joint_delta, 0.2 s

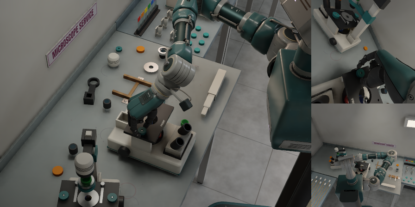R joints 94 38 -97 127 54 -70 70, 457 17 152, 1 -1 -100, 89 45 1, 9, tips 3 29 125, 30 62 126, 6 45 69, -10 42 62, -22 41 56. Torso joints 640. Base. Camera 385 862 1186, 3 -68 -73, -99 -9 5

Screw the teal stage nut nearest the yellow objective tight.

R500500500500500500500491t506513498i496488497m500500499r500500500l500500500 B500500500
